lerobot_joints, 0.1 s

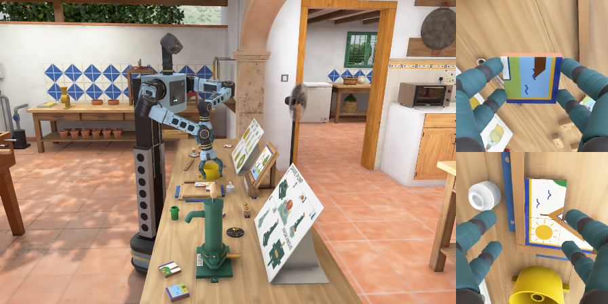R joints 74 66 -101 94 -100 55 5, 492 -343 96, 17 8 -98, -88 -43 -19, 65, tips 19 -42 131, 19 40 131, -19 41 131, -19 -41 131. L joints 86 14 -106 115 -101 77 -77, 305 -17 162, 0 1 -100, -100 0 0, 52, tips 19 33 131, 19 -35 131, -19 -35 131, -19 34 131. Torso joints 798. Base. Camera 1146 -1866 706, -33 90 -29, 94 35 1
{"right_j1.pos": 74.4, "right_j2.pos": 65.8, "right_j3.pos": -100.8, "right_j4.pos": 93.7, "right_j5.pos": -99.9, "right_j6.pos": 54.6, "right_j7.pos": 5.0, "right_grip.pos": 58, "right_thumb_x.pos": 18.6, "right_thumb_y.pos": -41.5, "right_thumb_z.pos": 130.9, "right_index_x.pos": 18.6, "right_index_y.pos": 39.9, "right_index_z.pos": 131.0, "right_middle_x.pos": -18.6, "right_middle_y.pos": 40.6, "right_middle_z.pos": 130.9, "right_ring_x.pos": -18.6, "right_ring_y.pos": -41.4, "right_ring_z.pos": 131.1, "left_j1.pos": 85.7, "left_j2.pos": 14.3, "left_j3.pos": -105.8, "left_j4.pos": 115.3, "left_j5.pos": -101.3, "left_j6.pos": 76.9, "left_j7.pos": -77.0, "left_grip.pos": 47, "left_thumb_x.pos": 18.6, "left_thumb_y.pos": 33.5, "left_thumb_z.pos": 130.7, "left_index_x.pos": 18.6, "left_index_y.pos": -34.8, "left_index_z.pos": 131.0, "left_middle_x.pos": -18.6, "left_middle_y.pos": -34.7, "left_middle_z.pos": 131.0, "left_ring_x.pos": -18.6, "left_ring_y.pos": 33.7, "left_ring_z.pos": 130.9, "t1.pos": 798.4, "forward.pos": 0.0, "left.pos": 0.0, "turn_left.pos": 0.0}

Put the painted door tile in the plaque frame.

{"right_j1.pos": 79.7, "right_j2.pos": 62.5, "right_j3.pos": -98.7, "right_j4.pos": 99.7, "right_j5.pos": -99.5, "right_j6.pos": 65.0, "right_j7.pos": 10.4, "right_grip.pos": 60, "right_thumb_x.pos": 18.6, "right_thumb_y.pos": -42.1, "right_thumb_z.pos": 130.9, "right_index_x.pos": 18.6, "right_index_y.pos": 41.0, "right_index_z.pos": 130.9, "right_middle_x.pos": -18.6, "right_middle_y.pos": 41.5, "right_middle_z.pos": 130.9, "right_ring_x.pos": -18.6, "right_ring_y.pos": -41.8, "right_ring_z.pos": 131.1, "left_j1.pos": 85.6, "left_j2.pos": 14.3, "left_j3.pos": -105.9, "left_j4.pos": 115.2, "left_j5.pos": -101.4, "left_j6.pos": 76.8, "left_j7.pos": -77.1, "left_grip.pos": 34, "left_thumb_x.pos": 18.6, "left_thumb_y.pos": 22.7, "left_thumb_z.pos": 129.1, "left_index_x.pos": 18.6, "left_index_y.pos": -17.0, "left_index_z.pos": 128.0, "left_middle_x.pos": -18.6, "left_middle_y.pos": -17.8, "left_middle_z.pos": 128.0, "left_ring_x.pos": -18.6, "left_ring_y.pos": 17.0, "left_ring_z.pos": 127.9, "t1.pos": 799.5, "forward.pos": -0.1, "left.pos": -0.1, "turn_left.pos": 0.0}
